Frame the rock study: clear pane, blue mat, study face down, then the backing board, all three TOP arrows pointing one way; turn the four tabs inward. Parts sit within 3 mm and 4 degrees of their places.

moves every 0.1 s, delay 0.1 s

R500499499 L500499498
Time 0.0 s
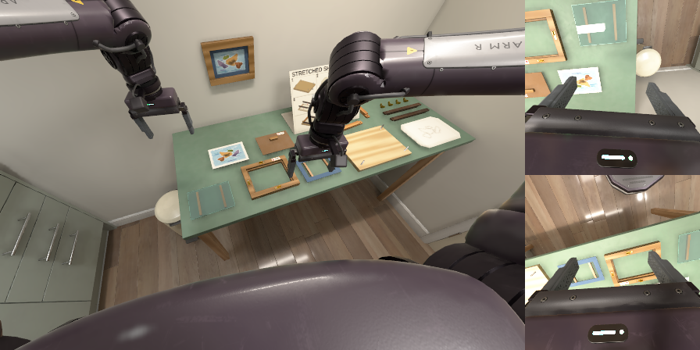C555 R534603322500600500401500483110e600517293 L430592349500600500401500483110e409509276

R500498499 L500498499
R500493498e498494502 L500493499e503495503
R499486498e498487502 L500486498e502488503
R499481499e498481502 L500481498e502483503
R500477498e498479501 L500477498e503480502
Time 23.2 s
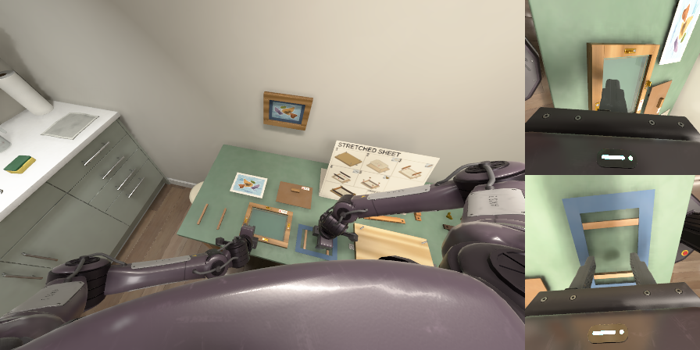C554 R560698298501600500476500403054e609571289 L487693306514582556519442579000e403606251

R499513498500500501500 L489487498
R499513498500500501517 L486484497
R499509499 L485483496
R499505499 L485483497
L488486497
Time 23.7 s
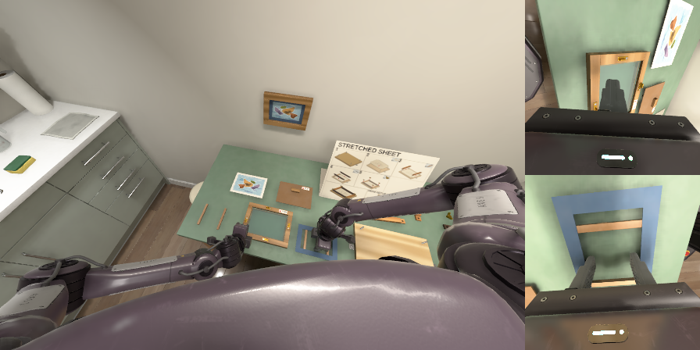C554 R560704298500600500476500403059e607575289 L480685305514582556519442579000e395601248

L492490498
R500499499 L496495498
hold
L500500499
hold
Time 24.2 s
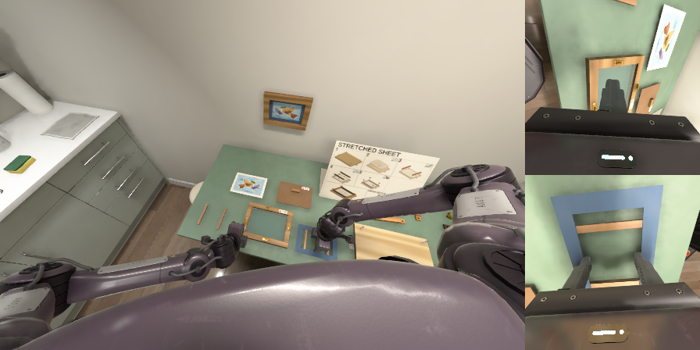C554 R560704298500600500476500403067e607575289 L478682304514582556519442579000e393600247

hold
hold
R499494499 L496499504501500500540
R498489500 L492498512503500499540
R493484502 L486496523506500498540
R487481504 L480495532509500498540
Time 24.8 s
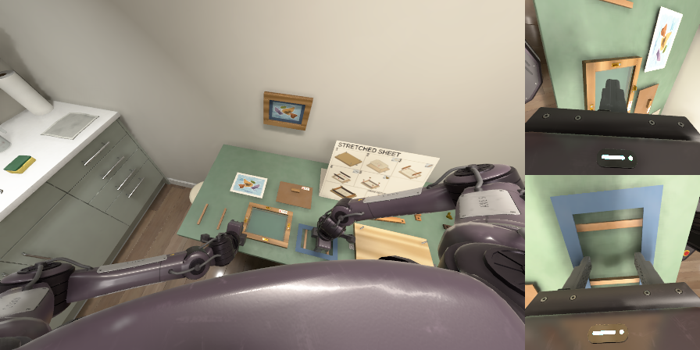C554 R560701298500600500476500403067e608573289 L476682308515580558519440578001e392598247

R477483508 L476495538511500497540
R467489511e480504519 L475495541511500497540e495492506
R459494514e471509525 L475494542511500497540e497493507
R456497516e466512524 L474494542511500497530e498495506
R455499516e463513522 L474494542512500497500e501497506
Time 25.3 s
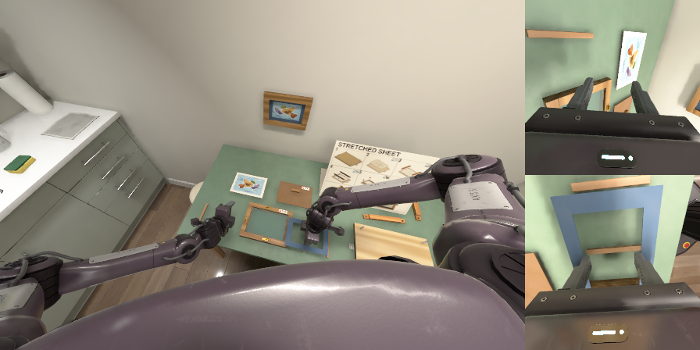C555 R543695304500600500476500403067e598575298 L463679330518566573515425564073e389594250

R455499515 L475493540512500498500
R455498515 L479493535510500498500
R456498515 L482494530508500498500
R458499515 L488496520506500498500
R461501514 L493498510504500499500
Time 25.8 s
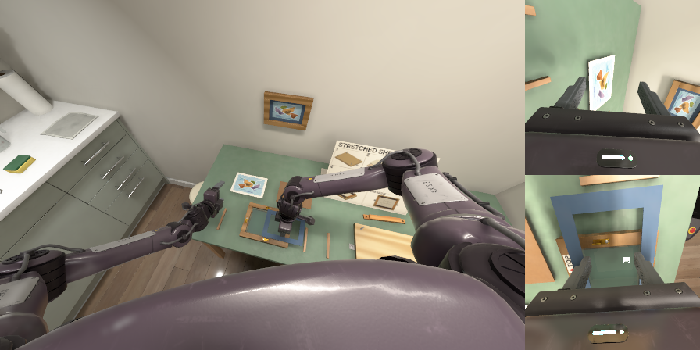C555 R519694313500600500476500403067e578582306 L451676350521551584512414549082e392595252

R468503511e465506507 L498499503
R478504507
R488504505
R496504502
R499502500
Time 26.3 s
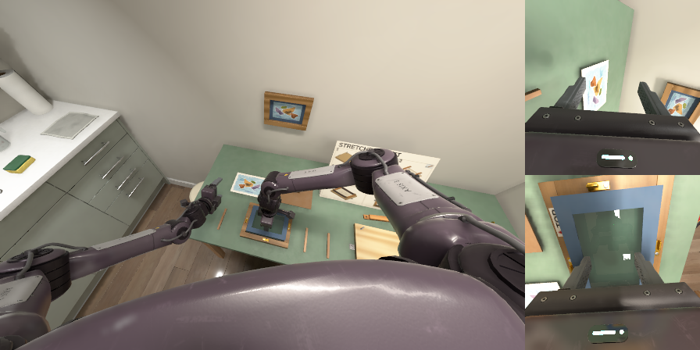C555 R506697318500600500476500403067e566584308 L451676352521548585512413547082e392595252

L501499499
hold
hold
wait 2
R502499499 L502499499
R503499499
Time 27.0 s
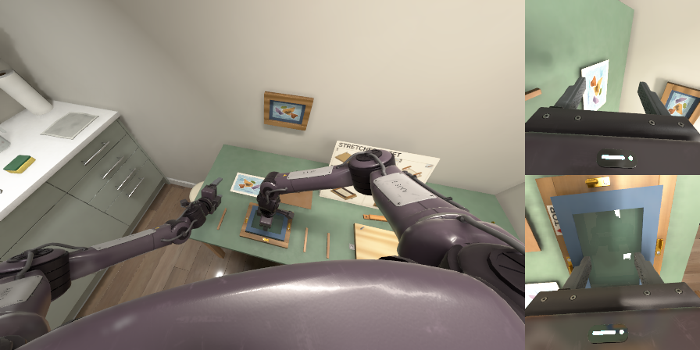C555 R506697318500600500476500403067e566584308 L451676352521549585512413547082e392595252

hold
hold
hold
R499504499
R497508498499500501500
R498508498498500502500
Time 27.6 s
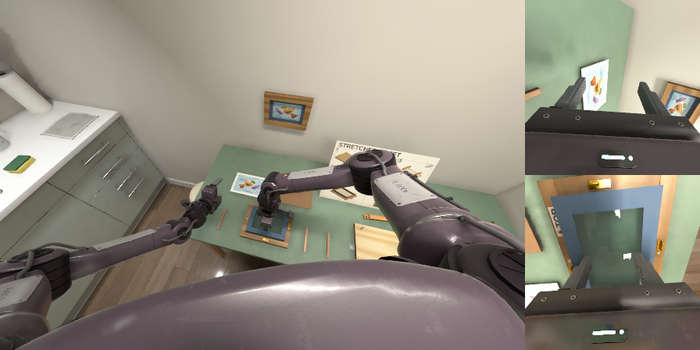C555 R506698318500600500476500403067e566585307 L451676352521549585512413547082e392595252

R499507498
R501504499500501501500
R501502499
R501501500501500500500
R501502500501500499500
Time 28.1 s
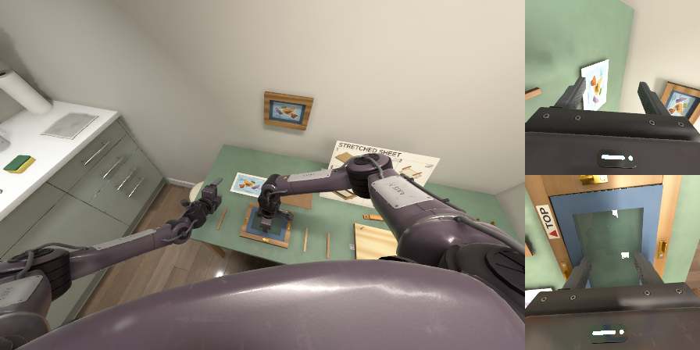C555 R505701318498600498475498403067e565587307 L451676352521549585512413547082e392595252

R501502500501500498500
R501502499
R501501499501500499500
R501500499
hold
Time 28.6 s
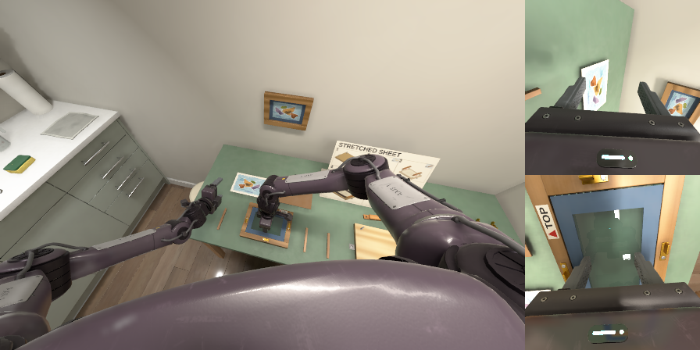C555 R505702318500600500475500403067e564587306 L451676352521549585512413547082e392595252

R501499499500500500490
hold
hold
R500500499
hold
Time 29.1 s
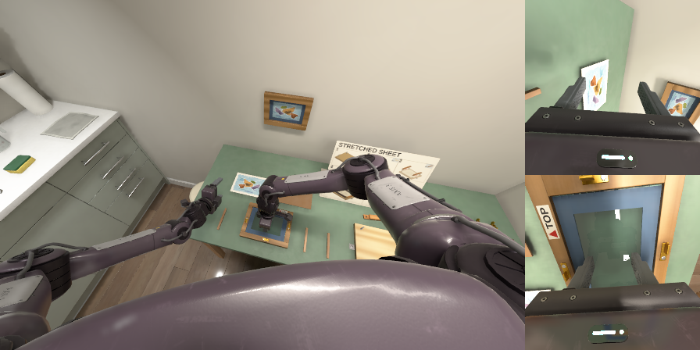C555 R505702318501600500475500403057e563587306 L451676352521549585512413547082e392595252

hold
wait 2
R501495499
R501489499 L501499500
R501483504503500500500 L503501500
R500480510506500501460 L506503502
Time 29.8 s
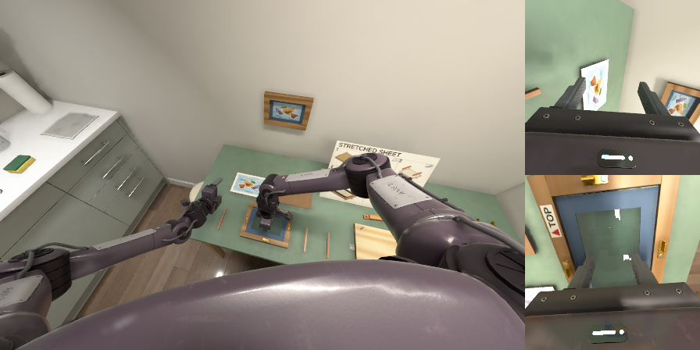C555 R505698318501600501475501403057e565585307 L451677352521548585512413547082e393595253

R499482522511501501460e504488506 L512507504
R498487532516502501460 L516510506
R496491541520501501460 L520513508
R497494546523502501460 L521515509
R497494548524502502500e493498502 L520515509
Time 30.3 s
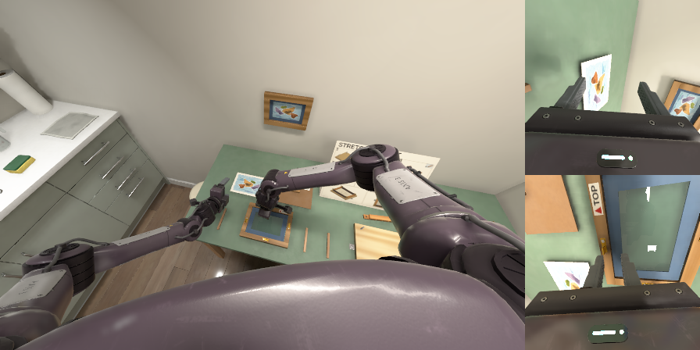C555 R503692337499595532473531409014e567581309 L460683357521548585512413547082e402601257

R497495546524502502500e489498503 L517514509
R497498543521502501500 L513512508
R499502537517501501500 L508510506
R501508529511501501500 L504506504
R502513520506500501500 L502502501
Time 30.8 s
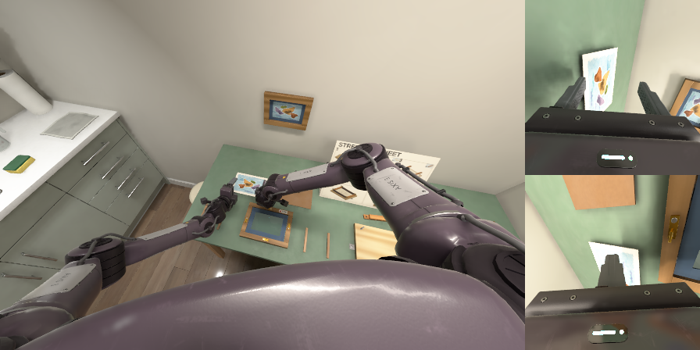C555 R502692360499578562469559425000e560582309 L466689361521548585512413547082e411605260

R502512511
R502508505501500500500 L500499499
R501503502
L501499499
R500499499
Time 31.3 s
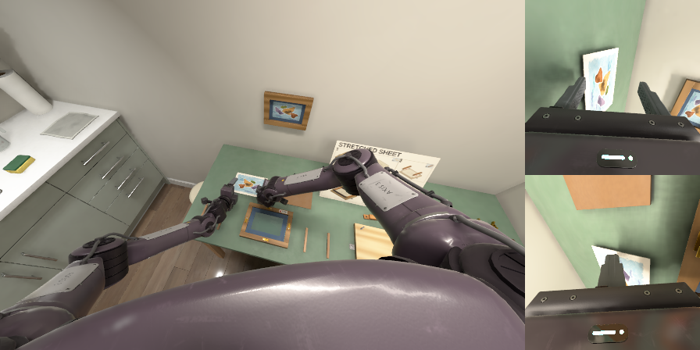C555 R503696363498577564469560427000e558585308 L466690361521549585512413547082e411605260

hold
R501500498
R501504498 L500500500
R501508499 L500501501
R501511499 L501501502
R501512499 L501502503
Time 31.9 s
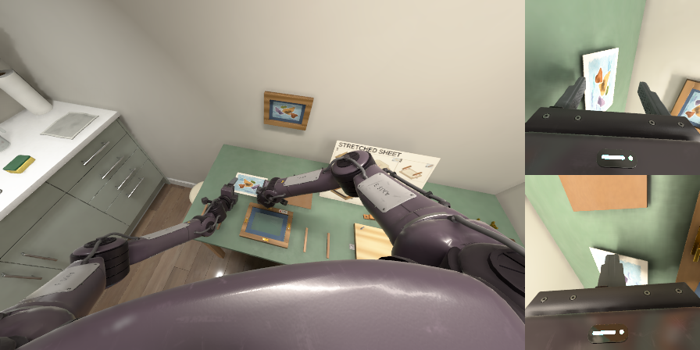C555 R503699363498577564469560427000e556587307 L466690362521548585512413547082e413606261

R500511498 L501502504
R500507499500500500500e490504497 L502501505
R501504499 L502500508
L503500511
L503500512
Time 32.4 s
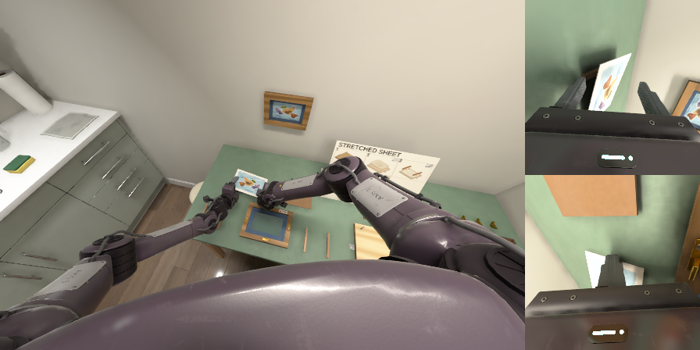C555 R503704364499577564469560427000e553589306 L467691366521548585512413547082e417607264

R501499499 L503500511
R502494499 L503499508
R504486499 L502498506500500500460
R509477497 L502497505500500500460
R517471495 L502497505500500500460
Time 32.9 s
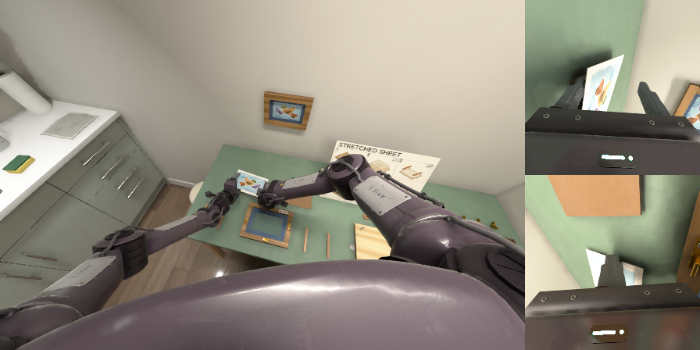C555 R504700363498577564469560427000e558585308 L468692371521549585511413547082e421606265

R526472493 L502498503
R530476492 L501498501
R528483492 L501498500500500500460
R521489494e522493497 L500499500500500500460
R511495496e512499497 L499499499500500500460
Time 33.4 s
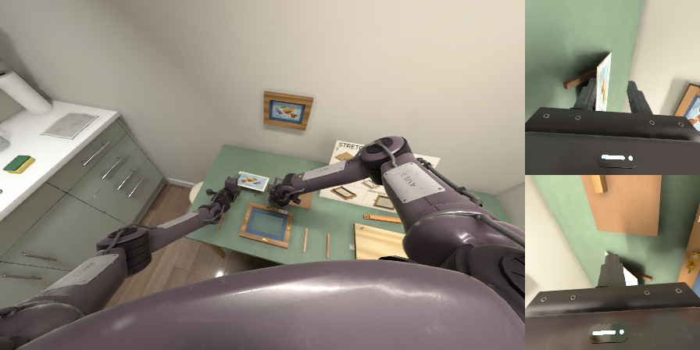C555 R517688359498577564469560426000e575576309 L468691373521549585512413547042e422606267

R503498499e503501499 L499499498500500500460
L499499499500500500462
L500499499
hold
hold
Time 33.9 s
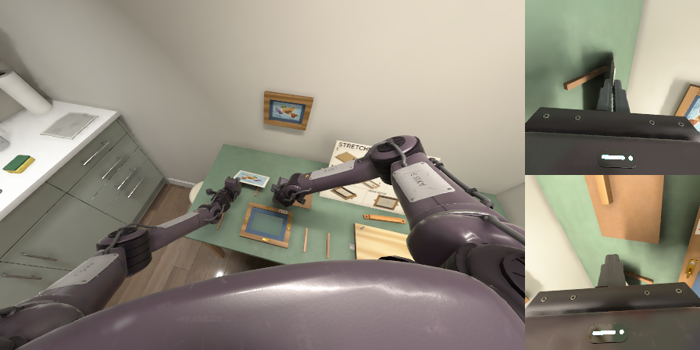C555 R520687359498577564469560426000e576575309 L468691373521549585512413548001e422606266

hold
hold
hold
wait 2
R499499499 L499498498
hold
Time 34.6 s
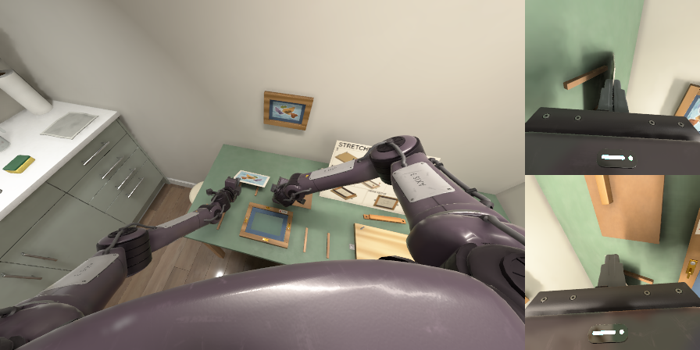C555 R519687359498577564469560426000e576575309 L468691373521549585512413548000e422606266

hold
hold
R503499499499505503540 L499494498
R507499499499510506540 L500486496500499499500e490493502
R512499498499517510540 L502476493499497495500
R516499497499524515540 L507469488498494489500
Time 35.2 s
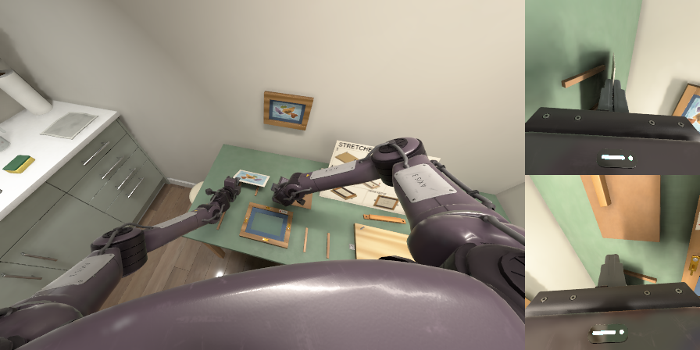C555 R521687359500578563457557430006e580578307 L468687372521549585510413548000e416604266

R519499497498528518540 L513466481495488479500
R520499497498530519534 L520468474493483470500
R520499497499531518500e515510487 L523474469492481464500
R520499498500531518500 L524480466491479461500e498515473
R519499499500531518500 L524486465490478460500e505517472
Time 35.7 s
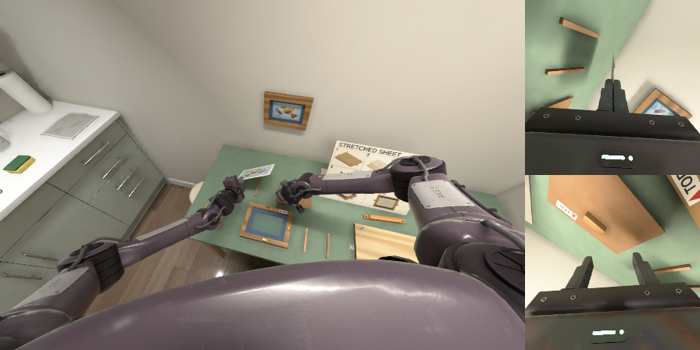C555 R531687359507581558412532466061e590583299 L478671359522548585453429553000e408608253

R519500498500530517500 L525490465490478460500e511519470
R518502498501529515500 L525494464490478460500e515519469
R517505499501526514500 L525496464491478460500
R512511502500518510500 L525499464490478460500
R507516504500510506500 L525501465490479460500
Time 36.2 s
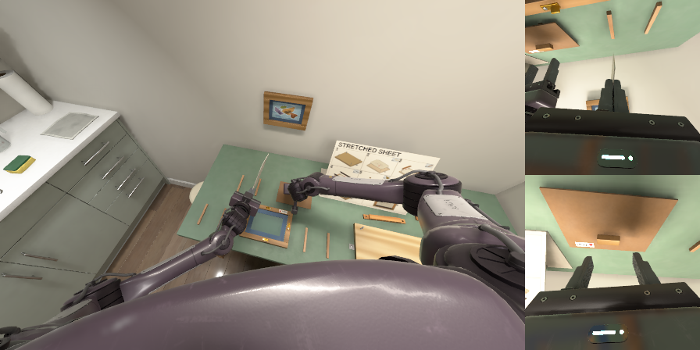C555 R542689359513584553402504518061e594589292 L491668340523548585404496528000e416618235

R503515504500505502500 L524504465490479460500
R501511503 L524507464490478460500e526510466
R499505501 L524509464490478459500
R499501499 L524512464490479459500
L524517464489479460500
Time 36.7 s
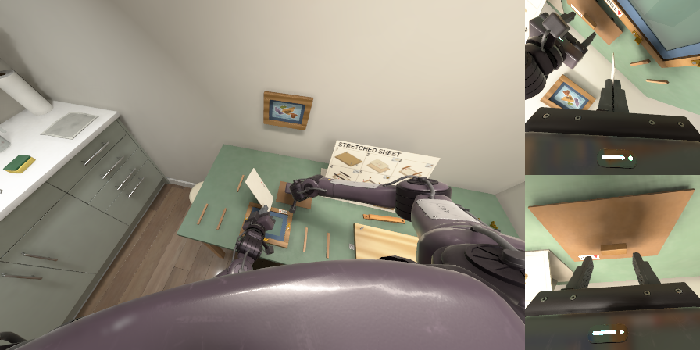C555 R543695361514584552403501524061e592591292 L505671321524547585428568483000e431623215

L523520465489480462500
L519521472492484469500
L514520479494488477500e520497488
L507515488496493486500e511499496
L502509495498497494500e505500500
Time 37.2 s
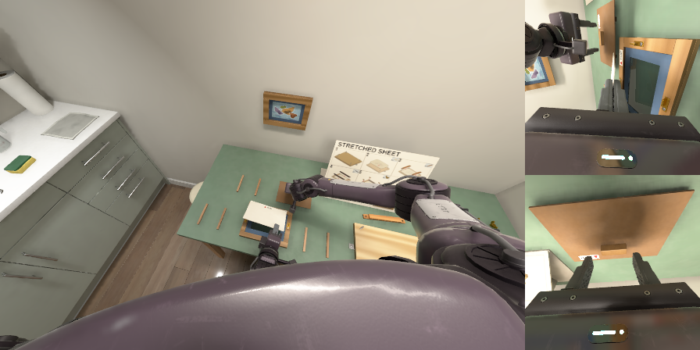C554 R543695361514584552403501524061e591591293 L516682307525546585485589456000e443622204

hold
L499500499
hold
hold
L500503499500500499500
L501506500499500498500
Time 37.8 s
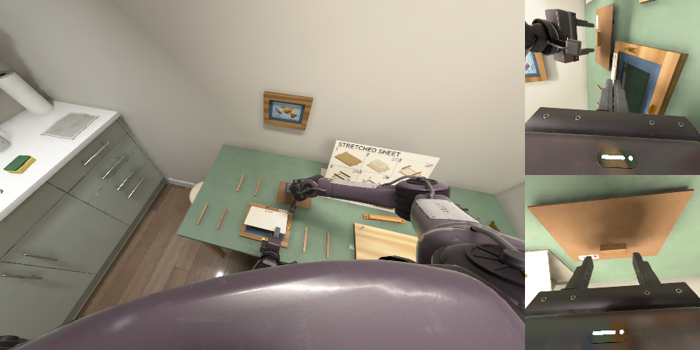C554 R543695361514584552403501524061e591591293 L516684306525546585489589455000e444622204

L500507500499500498500
L500506500
L499504499
L498502500
L499502500
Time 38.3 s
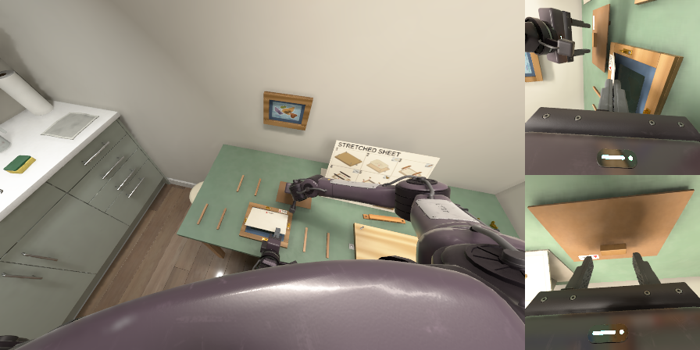C554 R543695361514584552403501524061e591591293 L516687306526547585490588454000e445622205

L500503500501500501500
L501502500
L501501500500500501526
hold
hold
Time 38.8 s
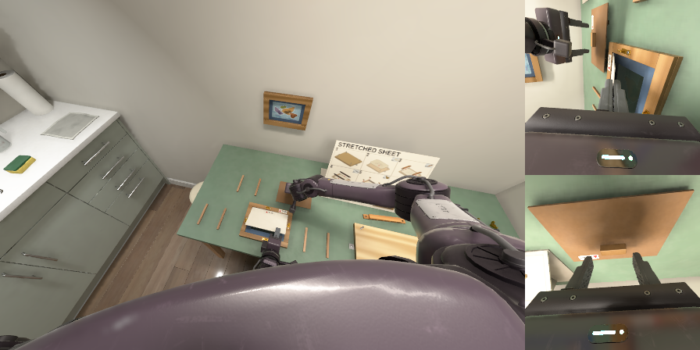C554 R543695361514584552403501524061e591591293 L517689307525547585489588454000e446622206

hold
hold
hold
hold
hold
L499500499
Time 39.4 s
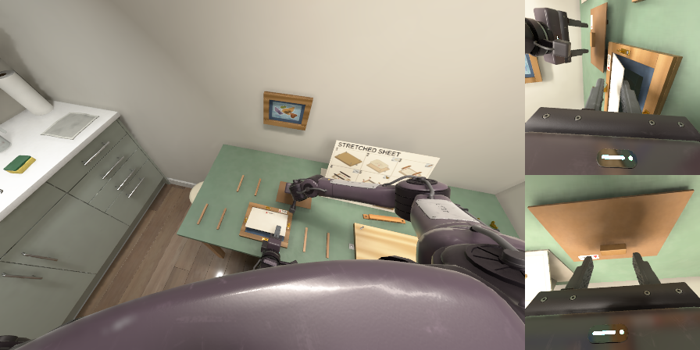C554 R543695361514584552403501524061e591591293 L517689307525547585489588454026e446622206

L498502497496500502500
L498505496491499504500
L498508494485498505500
L497510492481498506500
L497511492480498506500
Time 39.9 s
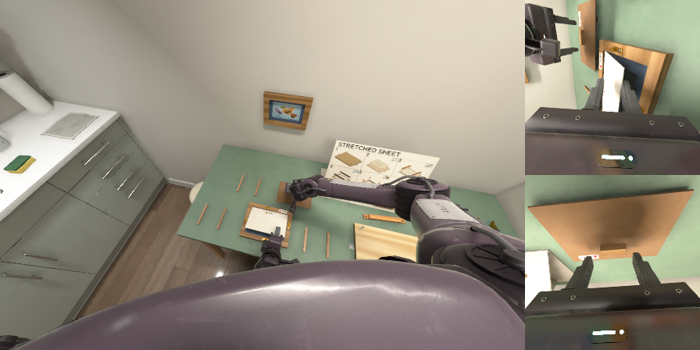C554 R543695361514584552403501524061e591591293 L516692305520562576485578440026e449622206

L498512493480499506500e512501510
L498508494485500504500
L497504494491500502500
L497500492
L498497491499500500500
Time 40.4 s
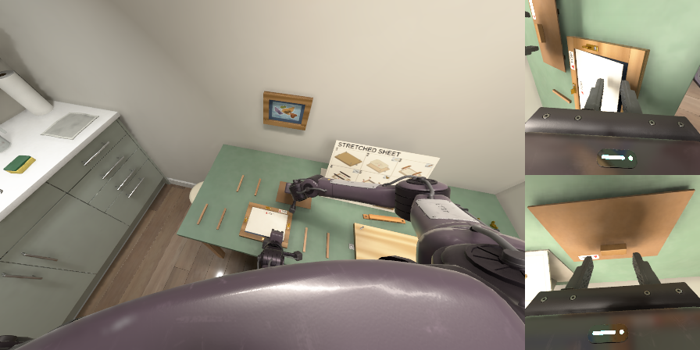C555 R543695361514584552403501524061e591591292 L515696302514581556480558421026e453622207

L498495492
L498494494
hold
hold
hold
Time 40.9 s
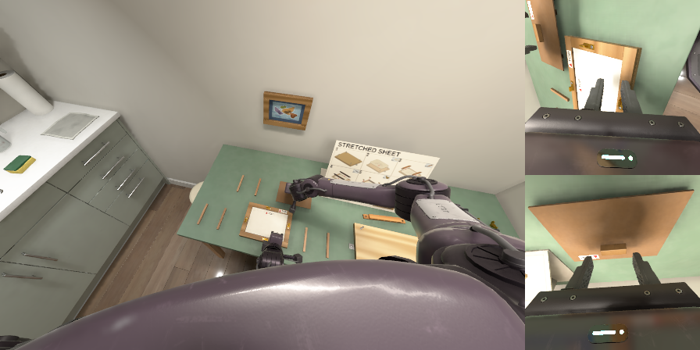C554 R543695361514584552403501524061e591591293 L514695299514582556480558421026e452622205

hold
R499503501501500501500 L496496499
R500507503 L492493499
R500510503 L486490499
R499511504500499500468 L483488499
R499508503 L482486499
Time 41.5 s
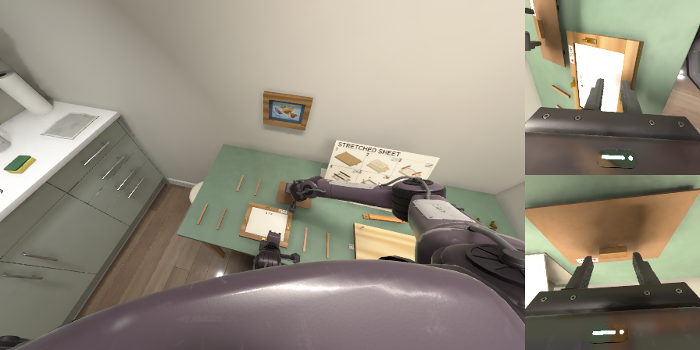C554 R543699363513584553403500524061e588593293 L510691299514582556480558421026e448621203

R500504501 L482486499
R500501500501500500500 L486489499
L490493499
L495496500
hold
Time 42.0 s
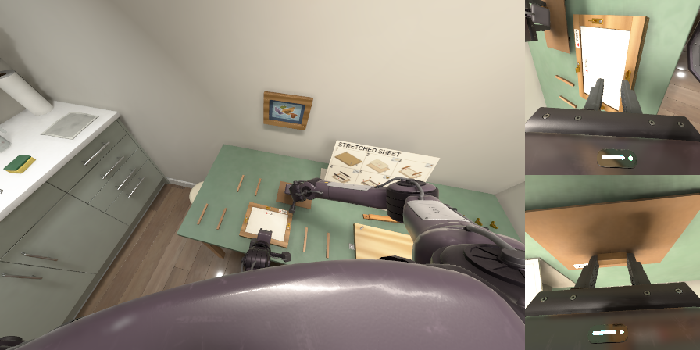C554 R543701364513584553403499524043e588594293 L503686299514582556480558421026e443621200

hold
hold
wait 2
R499493498 L492500499502501499474e490499500
R497487497 L483501500504503498500
R493481493 L470503502508505497500
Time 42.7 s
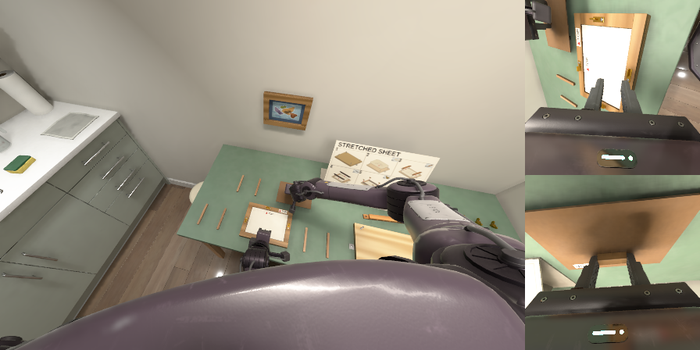C555 R543699363512584553403499524043e589593293 L500686299515581557480559422026e439620199

R487479487e507494501 L460503503511507495500
R479484478e502498501 L455503502513509494500
R472490470e497504498 L452503503514509494500
R468495465e493509497 L452503503514509494500
R466498462e489512497 L454503503514508495500
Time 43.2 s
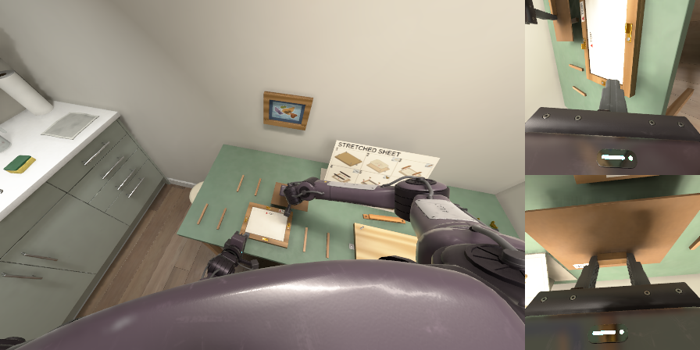C554 R533692353513584553403499524043e590593292 L478688302531564570476577441000e415612194

R464499461e486514497 L462502502511507496500
R465499462e483515497 L472501502508505497500
R466499464e482515497 L484501501505502498500
R469500466e481515496 L495500500503501499500
R475502471e482512497
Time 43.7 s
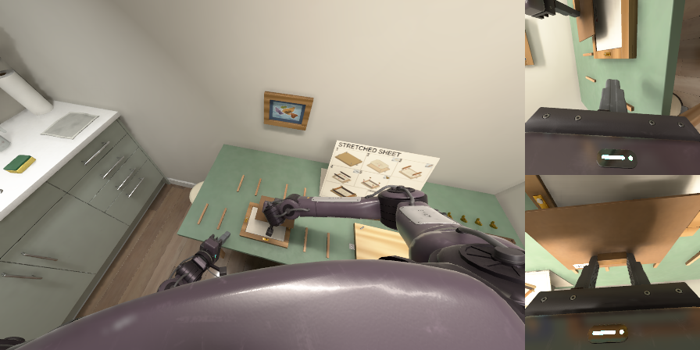C554 R514691333513584554403500524043e582601290 L463689303542550576476586456000e407608196

R481505478
R489505488
R495505494
hold
hold
